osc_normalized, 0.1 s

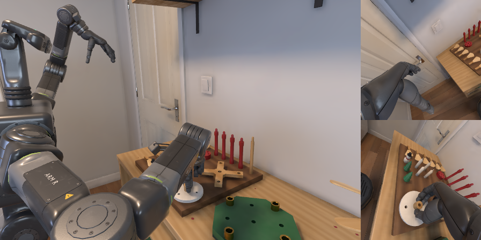R 426 -282 53, 0 0 -100, 50 87 0, 17, tips 15 28 124, 24 62 126, 6 58 126, -10 40 66, -22 39 60. L 330 304 452, 0 0 -100, -100 0 0, 96, tips 15 12 123, 21 -106 124, 4 -106 125, -13 -107 122, -28 -104 102. Base. Camera 113 -785 437, 49 83 -27, 86 -52 -4

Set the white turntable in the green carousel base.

[0.001, -0.001, 0.055, 0.000, 0.000, 0.000, 0.99, 0.003, 0.012, -0.003, 0.000, 0.000, 0.000, 0.000, 0.000, 0.000, 0.001, -0.005, -0.013, 0.000, 0.000, -0.006, 0.000, 0.000, 0.000, 0.000, 0.000, 0.000, -1.00, 0.000, 0.000, 0.000, 0.000, 0.000, 0.000, 0.000, 0.000, 0.000, 0.000, 0.000, 0.000, 0.000, 0.000, 0.000, 0.000, 0.000, 0.000]
